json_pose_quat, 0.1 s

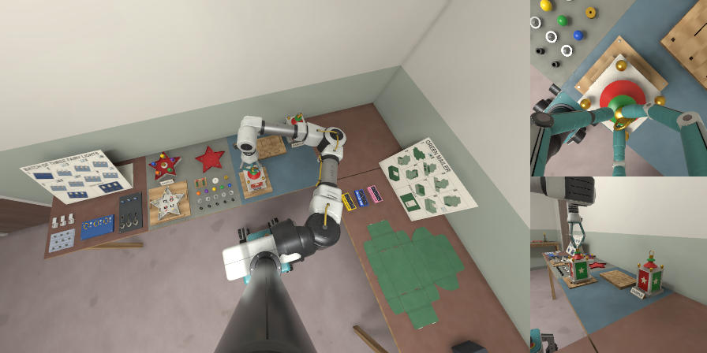R 434 -60 245, 0 0 -100, 21 -98 0, 15, tips 0 -14 199, 13 4 199, -13 8 200. Base. Camera 38 -22 1142, 35 -10 -93, -28 -96 0
{"arm": {"position": [0.434, -0.060, 0.245], "rotation": [0.001, -0.994, -0.107, 0.001], "gripper": 0.015, "thumb": [0.000, -0.014, 0.199], "index": [0.013, 0.004, 0.199], "middle": [-0.013, 0.008, 0.200]}, "base": [0.000, 0.000, 0.000]}

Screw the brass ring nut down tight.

{"arm": {"position": [0.436, -0.060, 0.245], "rotation": [0.001, -0.999, -0.050, 0.002], "index": [0.012, 0.008, 0.200], "middle": [-0.012, 0.007, 0.200]}}
